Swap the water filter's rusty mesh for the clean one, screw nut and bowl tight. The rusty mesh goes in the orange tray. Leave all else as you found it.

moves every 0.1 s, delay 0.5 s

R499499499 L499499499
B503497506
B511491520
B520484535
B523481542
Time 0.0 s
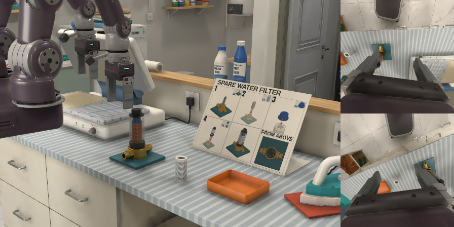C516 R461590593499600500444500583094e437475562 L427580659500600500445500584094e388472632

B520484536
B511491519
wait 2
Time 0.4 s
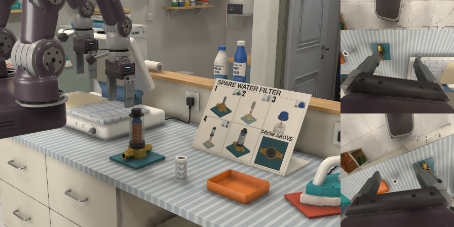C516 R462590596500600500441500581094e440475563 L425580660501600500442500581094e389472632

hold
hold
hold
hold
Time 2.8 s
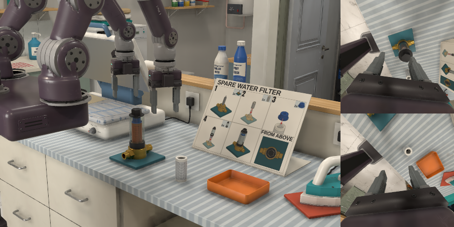C516 R496600605499600500598501520056e467485575 L462600658499600500597501522062e420489637

hold
hold
hold
L500512500500501500486
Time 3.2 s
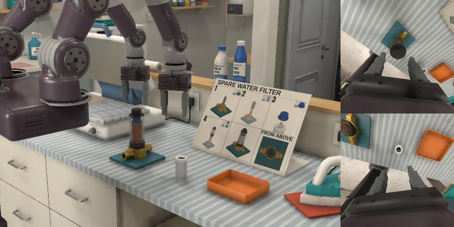C516 R503602605500600500596500470056e472489576 L470604657500600500597500476062e427496637

L500522500500501500482
L500522500
L499517500
R499499499 L498511499
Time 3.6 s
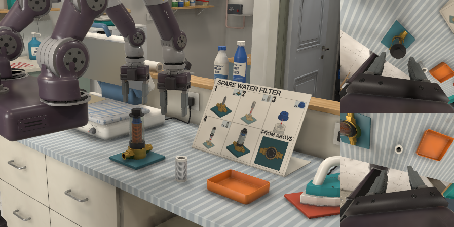C516 R503602605500600500596500470056e471489576 L469604657500600500597500476062e427495637

L498505499
hold
hold
L499499500501500499460
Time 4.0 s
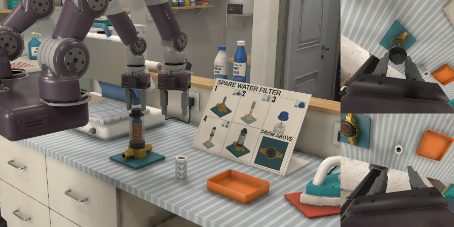C516 R503602606500600500596500471056e471489576 L470613657500600500597500475044e431501639

L499499500500500500460
L498499500500500500468
L498499500500500500500
R498499500 L498499500500499500500
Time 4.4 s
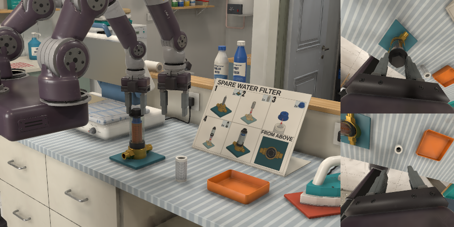C516 R503602605500600500596500471056e471489576 L470614657500600500597500475044e431502639

L498501500500492500500
L498502500500482500500
L498502500500465500500
L498502500500451500500
L498502500500444500500
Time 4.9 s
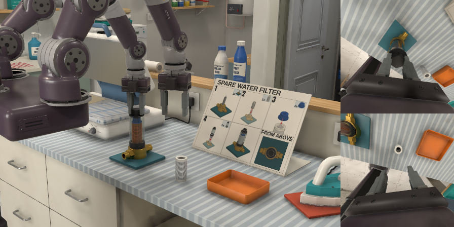C516 R503602605500600500596500471056e471489576 L470614657501600501597500475032e431502639

L498502500500443500500
L498501500500444500500
L497501500500444500500
L497501500500443500500
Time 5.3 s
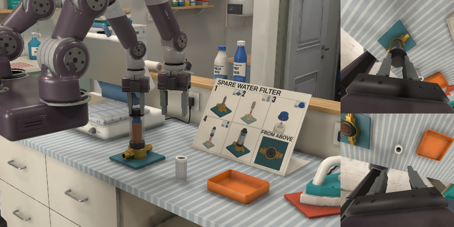C516 R503602605500600500596500471056e472489576 L470614657501600501600499502032e431502639

L497500500500443500500
L497500500500444500500
L497500500500444500500
L497500499500446500500
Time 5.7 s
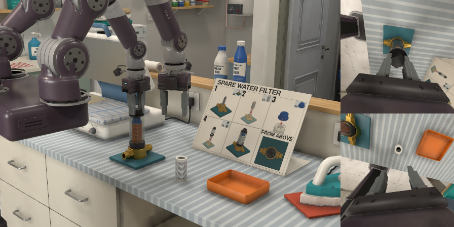C516 R503602605500600500596500471056e472489576 L470614657500600501566499575032e431503639

L498499499500449500500
L498499499500450500500
L498499499500450500500
L498499499500451500500
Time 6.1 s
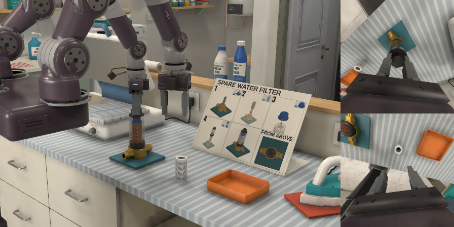C516 R503602605500600500596500471056e471489576 L470614657500600500489500599032e431502639

L498499499500451500500
L498499499500450500500
L498499499500450500500
L498499499500451500500
